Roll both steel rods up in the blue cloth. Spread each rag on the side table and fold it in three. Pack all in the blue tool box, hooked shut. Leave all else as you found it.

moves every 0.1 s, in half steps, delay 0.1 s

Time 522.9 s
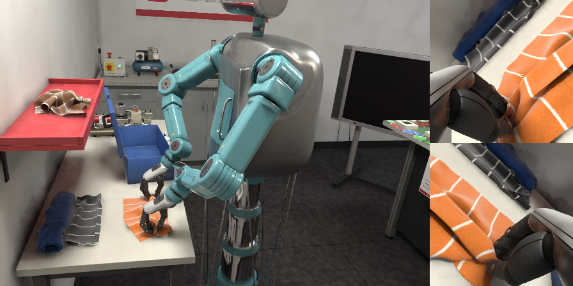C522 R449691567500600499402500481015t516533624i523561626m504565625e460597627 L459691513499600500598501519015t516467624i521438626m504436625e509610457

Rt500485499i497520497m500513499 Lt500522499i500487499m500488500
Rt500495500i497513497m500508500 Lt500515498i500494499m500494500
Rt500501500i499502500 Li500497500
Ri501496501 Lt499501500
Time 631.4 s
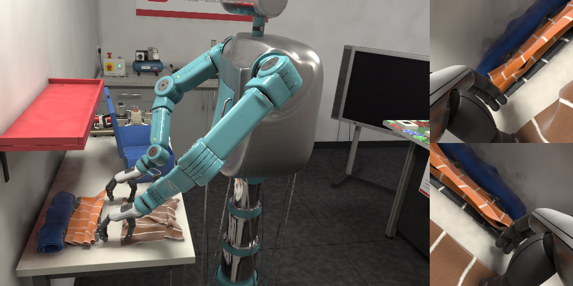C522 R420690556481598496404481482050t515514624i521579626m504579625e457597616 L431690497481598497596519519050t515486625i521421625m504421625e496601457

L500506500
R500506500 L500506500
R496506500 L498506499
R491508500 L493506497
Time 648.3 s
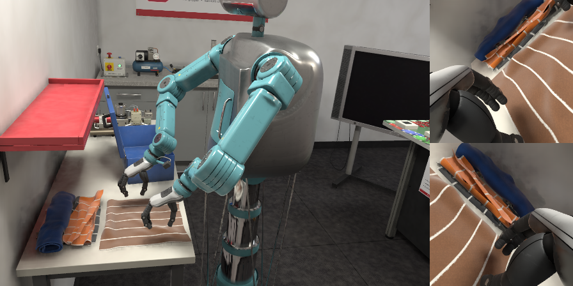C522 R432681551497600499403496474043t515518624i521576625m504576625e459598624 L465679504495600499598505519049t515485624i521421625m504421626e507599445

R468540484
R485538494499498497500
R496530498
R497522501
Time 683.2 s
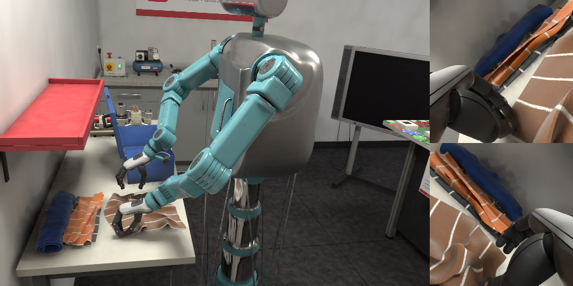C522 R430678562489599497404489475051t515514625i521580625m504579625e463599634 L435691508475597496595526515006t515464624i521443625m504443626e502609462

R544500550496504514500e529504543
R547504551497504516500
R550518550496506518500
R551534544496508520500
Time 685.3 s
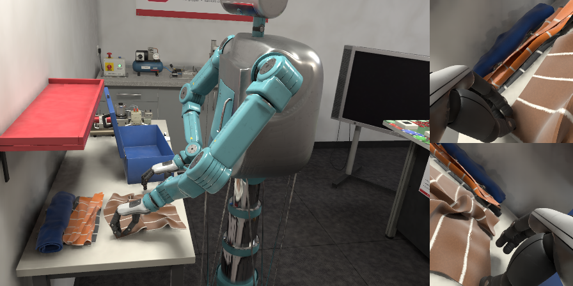C522 R449689578466594493408466482048t515516624i521580625m504579625e479608643 L433691507475597496595526515004t516462624i521443626m504443626e502609463

R534504497t500497500 L478504486
R532504497t500496500 L478504486t499504501
R532504497 L478504486
R534504497t500495500 L478504486
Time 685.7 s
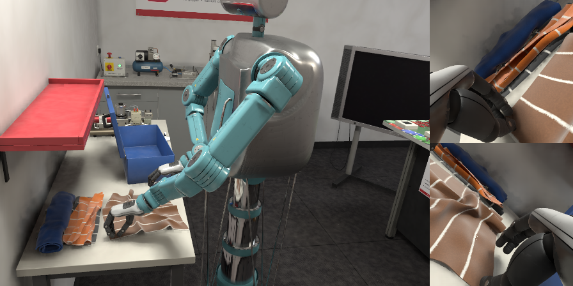C522 R455689577466594493408465482048t515517624i521580625m504579625e482610643 L428691505475597496595526515005t515463624i521443626m504443626e500608463

R533504499t500495500 L480504487
R534504497t500494500 L480504487t499503501
R532504497t500494500 L478504486
R527504499t500494500 L481504487
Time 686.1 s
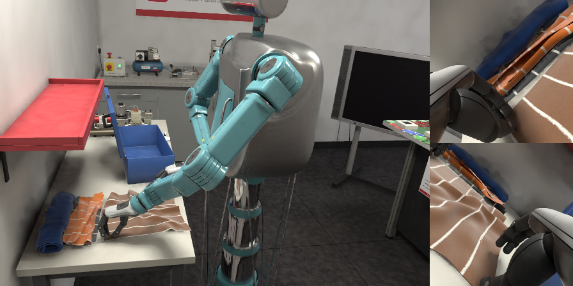C522 R462689577466594493408466482048t515516624i521580625m504579625e485612643 L424691502475597496596526515006t515464625i521443625m504443626e499607464

R518504499t501494500 L487504490
Rt501494501 Lt499502500
R504504500t501494501 L497506497
hold
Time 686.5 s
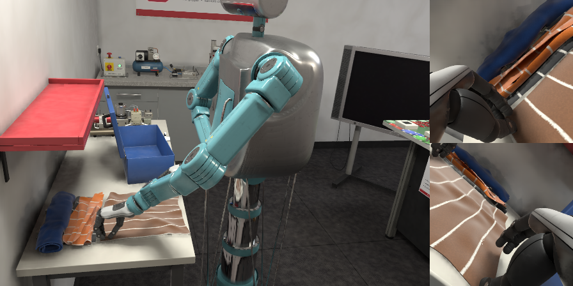C522 R465689576466594493408466482050t515515624i521580625m504579625e487613643 L422691501475597496595526515007t515465625i521443625m504443626e498607464

R502506501t501494501
Rt501495500 Lt499501500
R500494500t500504500i500494500m500494500 L503492499
R498474499t500510500i500488500m500488500 L504474500
R487458494502502501500t500512500i500488500m500488500 L513460501499498502500t500499500
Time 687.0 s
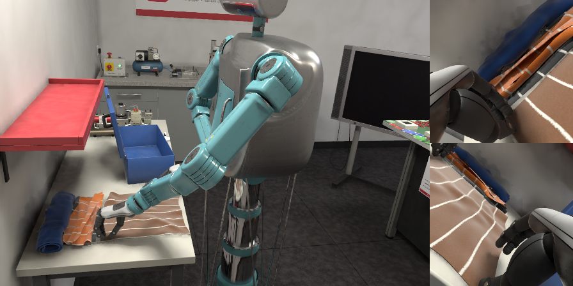C522 R465688577467594493408466482046t515515624i521577625m504577625e487613644 L422690501475597496596526515007t514465624i521443626m504443626e498607464

R476456490501500498500t500511500i500488500m500488500 L528456506
R453462482502498495500t500510500i500488500m500488500e464476502 L554458511499498502500e517488462
R425468476503496493500t500510500i500493500m500495500e452472494 L581464518499496502500t501499500e530496463
R407478472501496492500t500506500i500495500m500494500e450472489 L601476525499496502500e539510471
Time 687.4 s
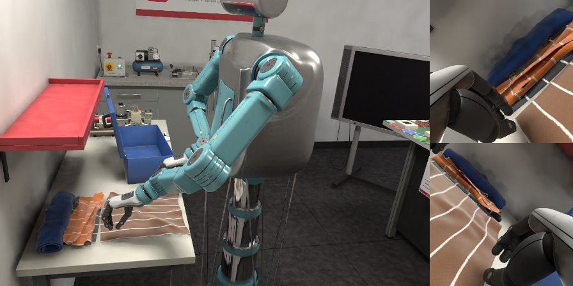C522 R458679574469595495407469481017t515529625i521561626m504561626e483609645 L431681503473596495595527516006t514464624i521443626m504443626e500604457

R404488475501496494500t500504500i500497500e455474487 L608488528501496503500e543518482
R409494479500496496500t500501499m500498499e462478483 L610496529e543522491
R415498484t501508497i500494498m500497498e466482483 L608504528e542526499
R419504486501498498500t500502499i500498499m500499499 L603508528499500502500e542528503
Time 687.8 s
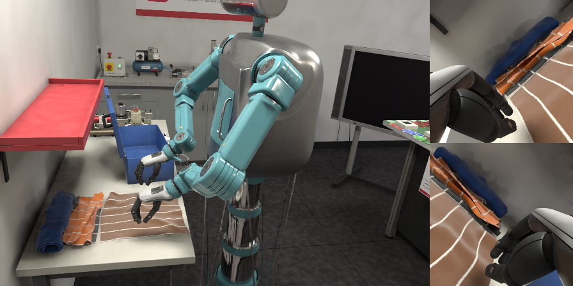C522 R438677569473596494406473478008t515534624i521557625m504558625e473604642 L453678508472596495594528518006t515464624i521443626m504443626e509607452

R418506488501498498500t500507498i500496498m500497499 L599508528e540528509
R422510488t501510497i500494498m500496499 L587510525499500502500e536524513
R432516492t501514495i499491497m501495499 L570514520e528520515
R449518493 L548514515
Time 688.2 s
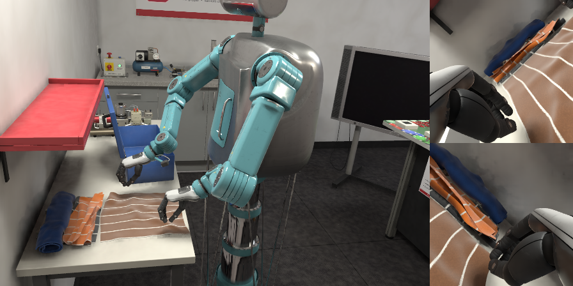C522 R422679566474596494406474477000t516542622i521553624m504554623e467601638 L472680513471595494594530518006t515464624i521443626m504443626e517612453

R465516495t499493503i500505502m500504502 L531512509
R479510497 L517508505
hold
hold
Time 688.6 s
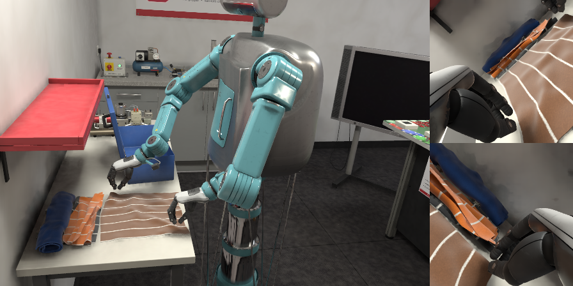C522 R415682565474596494406474477003t515538624i521556625m504556625e466602633 L478682515471595494594530518006t515464624i521443626m504443626e521615455

Rm500501500
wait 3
R500502500
hold
hold
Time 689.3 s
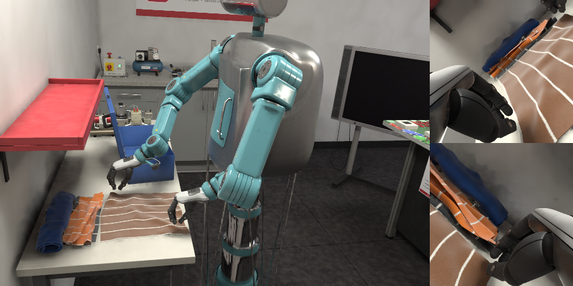C522 R415682565474596494406474477006t515536624i521557626m504557625e466602633 L478682515471595494594530518006t515464624i521443626m504443626e521615455

R501500498
R501504498 L504506500501500498500
R500512496499500497500 L508514501500500496500
R500520496 L512524503501500494500
R500524496 L512528503501500494500
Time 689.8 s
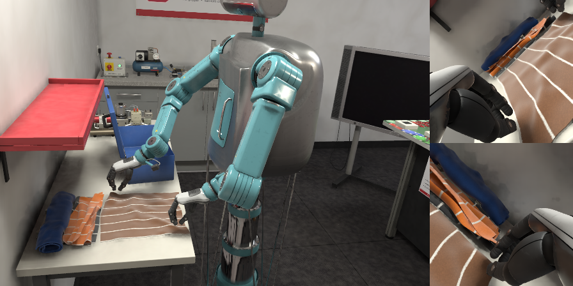C522 R415683565475597494406474477006t515536624i521557626m504557625e466602632 L479683515472596494594528518006t515464624i521443626m504443626e521615455

R499528497 L510530502502500495500
R499526497 L505526502502500496500
R500522500 L504520502
R501516498 L500512500
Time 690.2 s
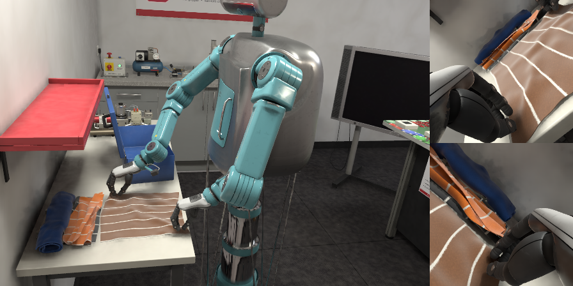C522 R415689564475597494406475477006t515536624i521557626m504557625e467605629 L481689516476597495595525518006t515464624i521443626m504443626e523617457

L500506500501500498500
hold
hold
hold
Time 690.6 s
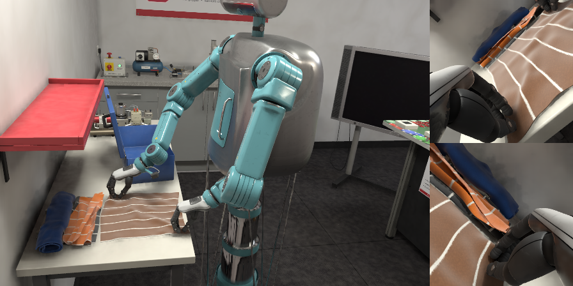C522 R415691564475597494406475477006t515536624i521557626m504557625e468606628 L481691516477597496595524519005t515463624i521443626m504443626e523617458

hold
hold
L501500498
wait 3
R500502500
R500504500 L498502499
R500504500 L498504499
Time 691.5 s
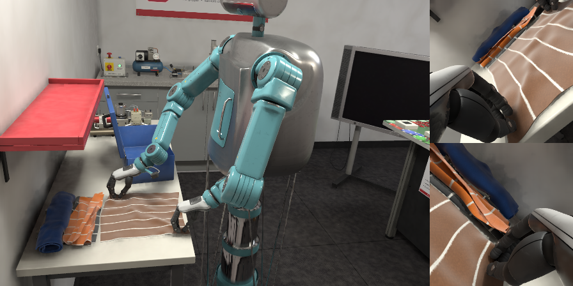C522 R415691564475597494406474477006t515536624i521557626m504557625e468606628 L482691516477597495595524519005t515463624i521443626m504443626e523617457

R502506501 L500504500
R499506502t501500500 L500504500
R495504502 Lt500501500
R490504502 L499504497
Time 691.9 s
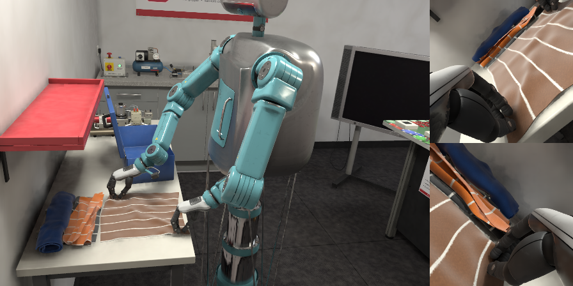C522 R415691564475597494406474477005t515537624i521557626m504557625e468606628 L482691516477597496595524519005t515463624i521443626m504443626e523617458

R488504503t500498500 L500504496t500502501
R488504503 Lt500503501
R488504501t500497501 Lt499503501
R493504501 L500504496t499504501
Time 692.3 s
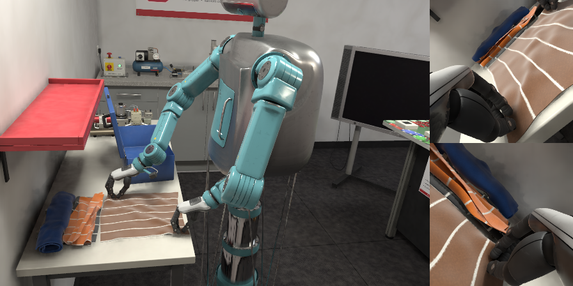C522 R413691565475597494406475477004t516538624i521557626m504557625e468606627 L482691515477597496595524519004t516462624i521443626m504443626e523617457

hold
R497504501t499497501
R497504501 L501504498t498505501
Rt499496501
R499500502 L501500498
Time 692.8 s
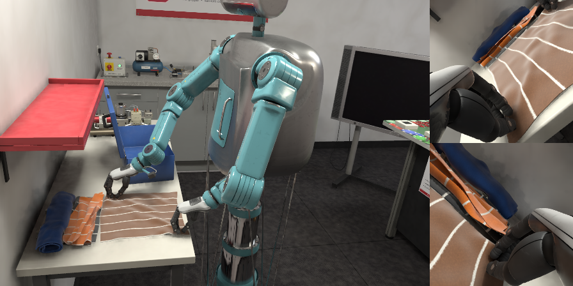C522 R412691565475597494406475477005t516537624i521557626m504557625e468606627 L481691515476597496595524519004t516462624i521443626m504443626e523617457

R501488503 L501488498t498505501
R505470502501498498500 L496474498499500497500
R514454504502500496500t499500500 L493464501t501500500
R524452504501500494500t500502499 L488462501500500496500t501498500
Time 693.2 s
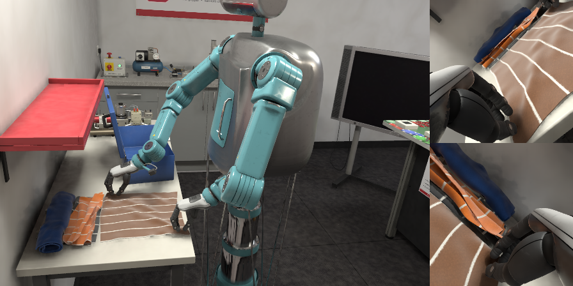C522 R413687565476597494406475477008t515534625i521557626m504557625e467605630 L481688515478597495596523518009t514467625i521443626m504443626e523616456

R537460505501502494500e493478532 L485470500500500496500t501497500
R543470506502502495500 L485480500502500496500
R541482505502502495500 L487490499502500496500
R531492505 L489496500
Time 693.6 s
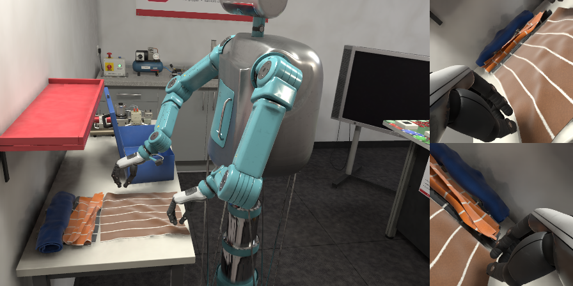C522 R421679566480598495405479477006t515536624i521557626m504557625e466600636 L478682515480598496596520519006t515464625i521443626m504443626e521614453

R516498503
hold
R500500500501500498500
hold
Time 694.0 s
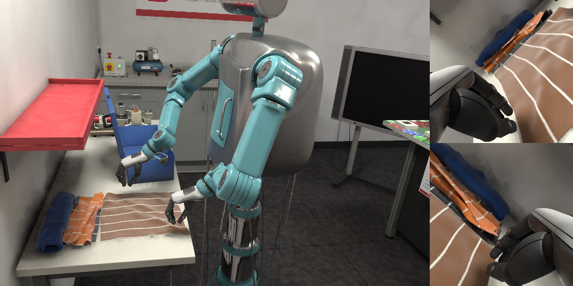C522 R424679567481598496404481478006t515536624i521557626m504557625e467600638 L477682515481598496596519519006t515464625i521443626m504443626e520614453

hold
R510498502t500496500i500504499m500504500 L496498500501500498500t500502500i500498500m500498500
R523494503499502497500t500491500i500509499m500510500 L492494499502500496500t500507500i500492500m500492500e486492496
R537494505501502494500t500486500i500515500m500514500 L486492498501500494500t500513500i500487500m500487500
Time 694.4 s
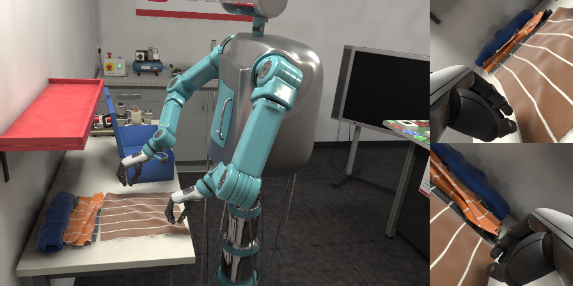C522 R425678567482598496404481478010t515534624i521559625m504559625e467600638 L477681515482598496596518519008t515465625i521442625m504442626e520614453

R545494507501502492500t500483500i500517500m500515500 L478492499501500494500t500517500i500483500m500486500
R555494509501504492500t500486500i500514500m500513500 L472490499501500492500t500516499i500484500m500485500
R561496510501504492500i500508500e510502511 L470492500501500492500
R563502510504504491500 L468494499502500490500i500495500
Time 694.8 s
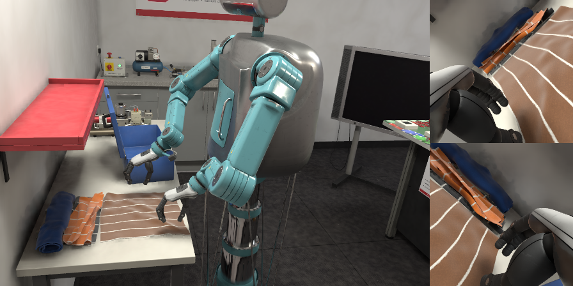C522 R436677569487599497403487480045t515517624i521577625m504576625e469601641 L472680515487599497597513519043t515482625i521423626m504425626e517612452

R561506510504502491500m500502500 L466498498502500490500
R553508508501500492500 L469498497503500493500
R542510508501500494500 L472500499502500495500
R531510505 L479500497
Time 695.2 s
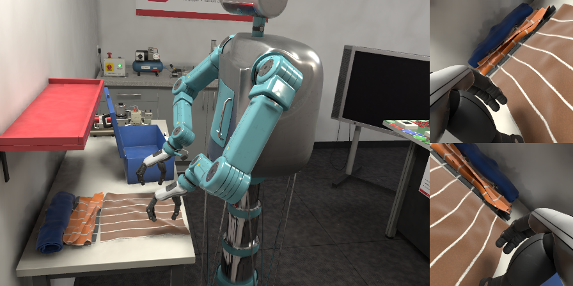C522 R448678571493600498402493481050t515514624i521579625m504579625e472602643 L466679514493600499598507519050t515486624i521421626m504421626e513610452

R521508503502500496500 L486500498499500497500
hold
hold
hold
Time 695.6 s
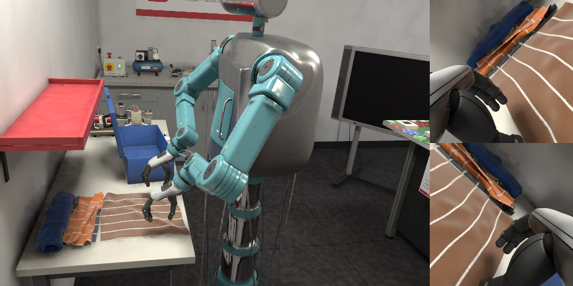C522 R452679571495600499402495481050t515514624i521579625m504579625e474603644 L463679514495600499598505519050t515486624i521421626m504421626e511609453

R491500500 L490500498
R479500497e488492497 L480500496e487492499
R465502495e484490493 L467500494503500499500e480488500
R457502494499500497500e482490492 L459502493
R450502493e483490490 L451502492501500498500
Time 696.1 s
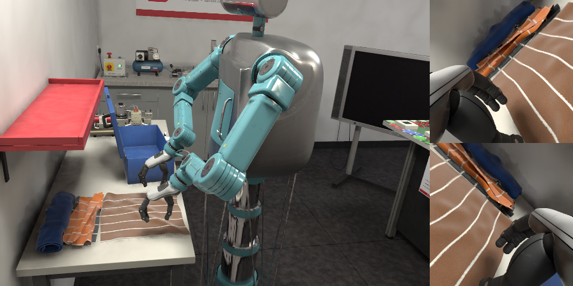C522 R448679571495600499402495481050t515514624i521579625m504579625e472602643 L460679513495600499598505519050t515486624i521421626m504421626e509608453

R446504494e481490487 L449504493
R443508495501500498500 L449508493501502498500
R443514495 L451514492
R450524495501500498500 L455522493501500498500
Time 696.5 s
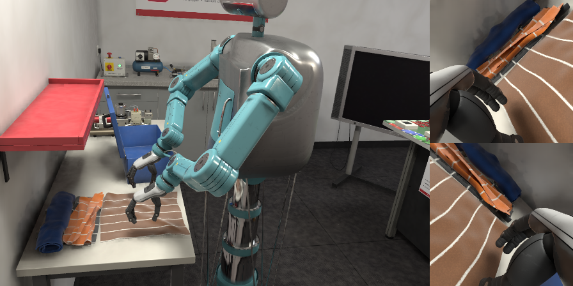C522 R437681570497600499402497481050t515514624i521579625m504579625e468600640 L449681512497600500598503519050t515486624i521421626m504421626e504606455

R459532495 L463532495
R473534497499500497500 L476536496501500498500
R486532498499500497500 L486534496502500496500
R494526499501500498500 L495526498
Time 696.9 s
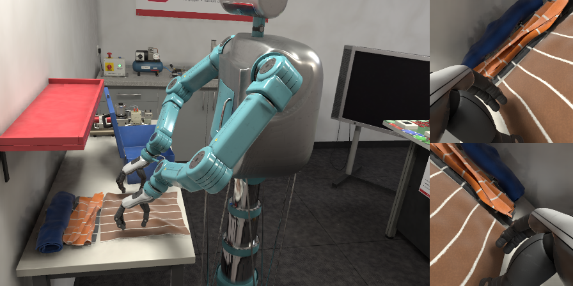C522 R428687569499600499402499481050t515514624i521579625m504579625e466601636 L441687511498600500598502518050t515486624i521421626m504421626e502607459

R498518499501500498500 L498518499
L500508500500500500500
R500502500 L500502500
hold
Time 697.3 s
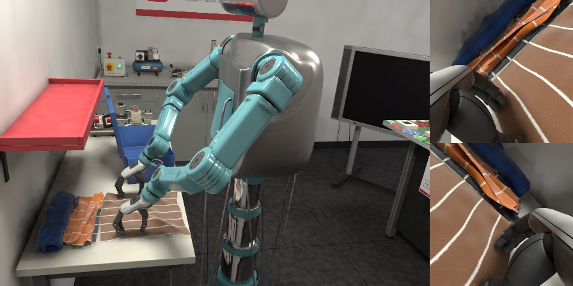C522 R427691569500600500402500481050t515514624i521579625m504579625e467603633 L441691510500600501598500519050t515486624i521421626m504421626e502608461

hold
R501502498 L500502500
R500506500 L500506500
R500508500 L500508500
R500510500 L500508500
R500510500 L500508500
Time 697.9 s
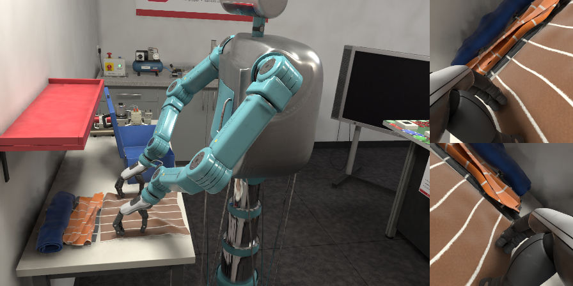C522 R427692568500600500402500481050t515514624i521579625m504579625e467603633 L441692510500600500598500519050t515486624i521421626m504421626e502608461

R502510501 L502510501500500500500
R502512501 Lm501499500
Rm500501501 Lm501498500
Lt501500501
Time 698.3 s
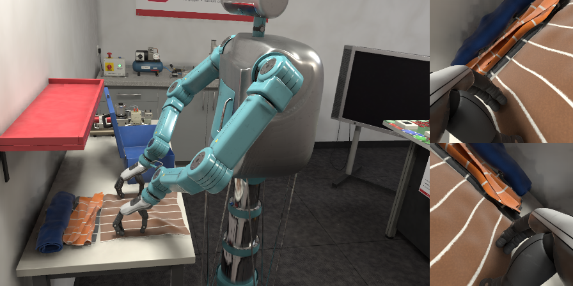C522 R427692568500600499402500481050t514514624i521579625m504579625e467604632 L441692510499600500598501519050t514486624i521421626m504421625e502608462

Rt501501501
Lt502500501
Rt501505500i500495500m500496501 Lt501495500i500505500m500504500
R503510503
R503508503t501505500i500495500m500495500 Li500505500m499504500
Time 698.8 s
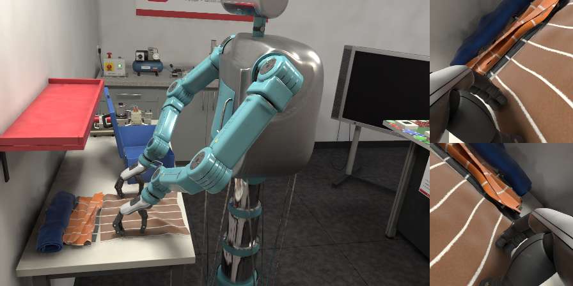C522 R427692568500600500402500481047t514515624i521577625m504577625e467604632 L441692511500600501598500518048t514485625i521422626m505422625e502608462

Rt501505500i500495500m500495500 L503508497t501495500i500505500m499504500
R503508503i500495500m500496500 Li500506500m500504500
R503508503t501504500i500495500m500496500 L503508497t501495500i500506500m500504500
R503508503t500505500i500495500m500496500 L503510499t501495500i500506500m500504500
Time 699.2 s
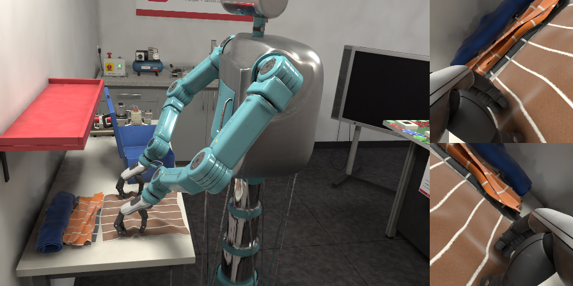C522 R427692568500600499402500481038t515518624i521571625m504572625e467604633 L441692511499600501598501518040t514482624i521428626m504427625e502608462

R503510503i500495500m500496500 L503510499t501495500i500506500m500504501
Rt500505500i500495500m500496501 Lt501495500i500506500m500504501
R503510503t501505500i500495500m500496501 L503508497t501495500i500506500m500505500
R503508503t501506500i500495500m500496500 Lt501494500i500506500m500506500
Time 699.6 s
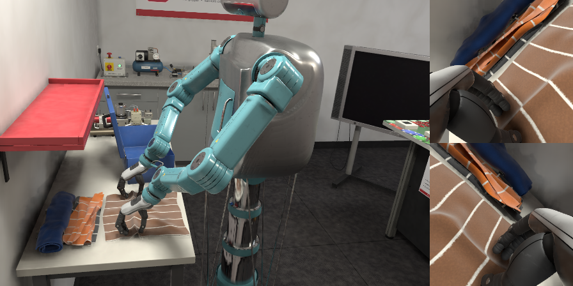C522 R428692568500600499402500481031t514520624i521565625m504567625e467604633 L441692511499600501598501518031t514479625i521434626m504432626e502609462

Rt501506500i500495500m500495500 L503510497t501494500i500507500m500505500
Rt500506500i500495500m500495500 Lt500494500i500507500m500505500
Rt500506500i500495500m500496500 Lt500494500i500507500m500505500
Rt500506500i500495500m500495500 Lt500494500i500507500m500505500
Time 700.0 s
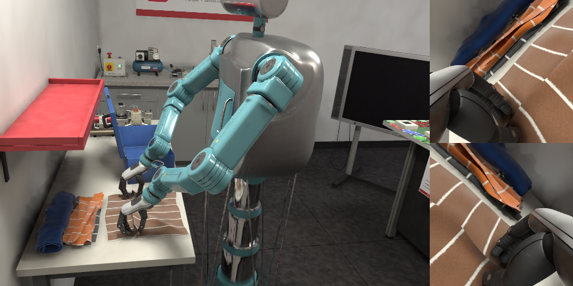C522 R428692568500600499402500481020t515525625i521560626m504561625e467604633 L441692511499600501598501518019t515474625i521442626m504439625e502609462

Rt500507500i500494500m500496500 Lt500494500i500507499m500505500
Rt501507500i500494500m500496501 Lt500493500i500508499m500505500
Rt501507499i500494499m500495500 Lt500493500i500507498m500505500
Rt501507499i500494499m500495500 Lt501493500m500505500
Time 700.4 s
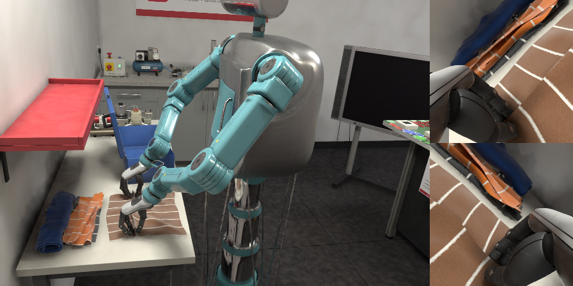C522 R428692568500600499402500481009t515531625i521553626m504556625e467604633 L441692511499600501598501518006t514469625i521450625m504444626e502609462

R499510502t500507500i500494499m500495500 Lt501497499m500506499
Rt500503500m500495500 Lm500507499
Rt500501500m500494500 Lt501491498i500502500m500502499
Rt501507498m500498499 Lt501483496i499506498m501503498
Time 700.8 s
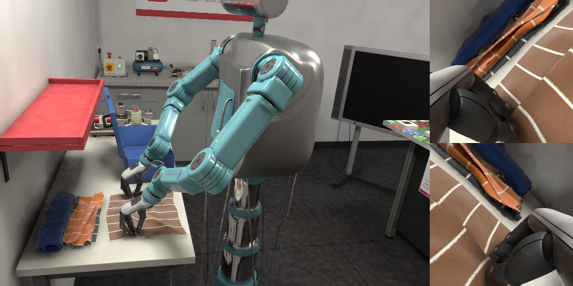C522 R428692568500600499402500481002t515533625i521549625m504551626e467604633 L441692511499600500598501518005t515469625i521451625m504448626e502609462

Rt501514496i499493497m501498498 Lt502476493i499510496m501505497
Rt502522493i499489495m501496497 Lt502473491i498513494m501507496
Rt503525491i498487494m501494496
Rm500494497 Lm500504498
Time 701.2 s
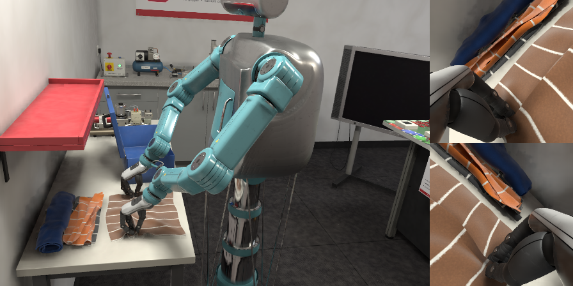C522 R428692568500600499402500481000t515534625i521547624m504550625e467604633 L441692511499600501598501518000t515464625i522451625m505451624e502609462

hold
Ri495491496
hold
hold
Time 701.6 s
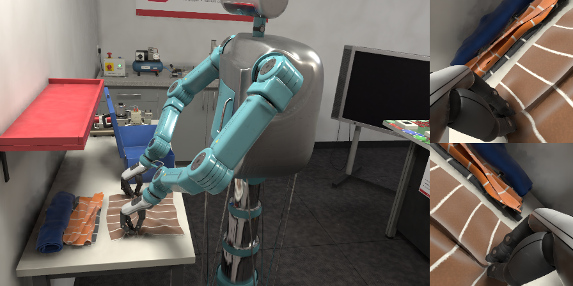C522 R428692568500600499402500481000t513535625i523545624m504550625e467604633 L441692511499600501598501518000t515463625i523450625m504452623e502609462

Rt505523492i497489495
hold
R499506506 L501506498
R501498507m501493497 L501498498
R502488505t505523492 L503488499
R503474503 L504476500
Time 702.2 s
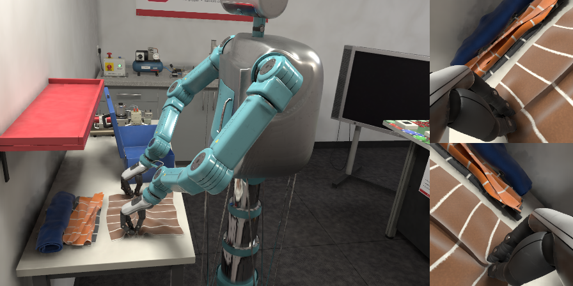C522 R428692568500600499402500481000t512536625i522546624m504550625e467604633 L441692511499600501598501518000t515463625i523450625m504452623e502609461

R507466503502500501500 L507466499
R509464504 L509464500498498499500
R514464504 L514464502
R517464505 L521464503
